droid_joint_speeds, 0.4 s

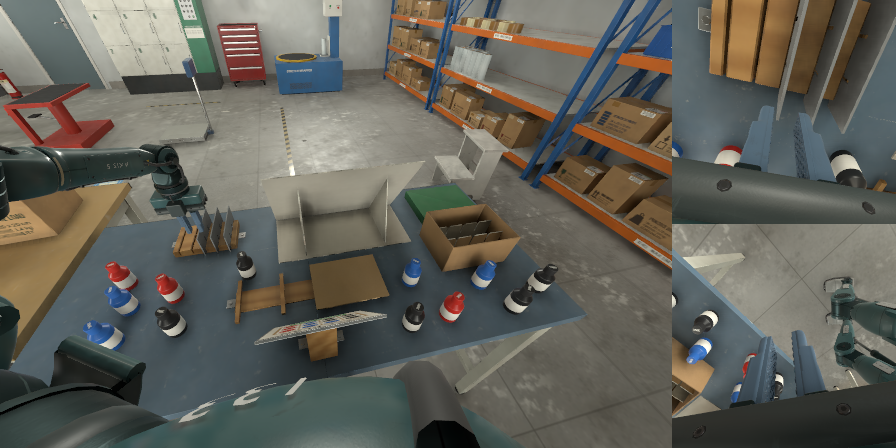R joints 113 83 -94 124 -77 104 -47, 331 -350 320, 0 0 -100, -100 0 0, 16. L joints 95 65 -123 64 -75 67 -156, 470 547 109, -1 0 -100, 49 -87 0, 20. Torso joints 454. Base. Head 17 43. Camera 109 25 587, 70 22 -68, 29 -96 0

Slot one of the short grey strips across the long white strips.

[0.00, 0.00, 0.00, 0.00, 0.00, 0.00, 0.00, 0.85, -0.25, -0.13, 0.04, -0.24, 0.12, -0.15, -0.13, 0.82, 0.000, 0.000, 0.000, 0.000, 0.00, 0.00]
